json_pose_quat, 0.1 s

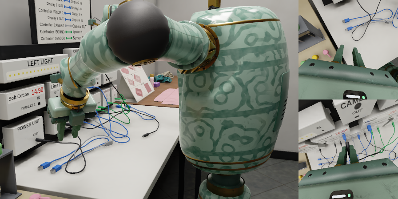R 576 -42 318, 51 2 -86, 5 -100 0, 11. L 365 354 159, 44 -25 -86, -49 -87 0, 28. Base. Camera -165 936 425, 43 -88 -22, -90 -44 0
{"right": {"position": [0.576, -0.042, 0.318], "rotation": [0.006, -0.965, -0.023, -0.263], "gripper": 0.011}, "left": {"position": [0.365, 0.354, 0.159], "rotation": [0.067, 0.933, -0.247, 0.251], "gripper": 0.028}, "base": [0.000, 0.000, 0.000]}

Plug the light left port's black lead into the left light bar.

{"right": {"position": [0.587, 0.004, 0.313], "rotation": [0.019, -0.961, -0.070, -0.267], "gripper": 0.000}, "left": {"position": [0.366, 0.354, 0.160], "rotation": [0.067, 0.933, -0.247, 0.252], "gripper": 0.029}}
